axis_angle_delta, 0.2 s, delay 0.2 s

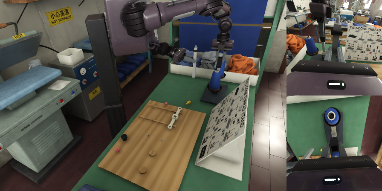R 574 2 255, 1 0 -100, 81 -59 1, 25. L 422 30 265, 79 -56 -25, -57 -82 0, 15. Base. Camera 12 -970 756, 6 82 -57, 99 -14 -9

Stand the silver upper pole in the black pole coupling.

right position: 0.0 0.0 -2.2; gripper: 0.0
left position: 0.0 0.0 0.0; gripper: 0.0
base: 0.0 0.0 0.0
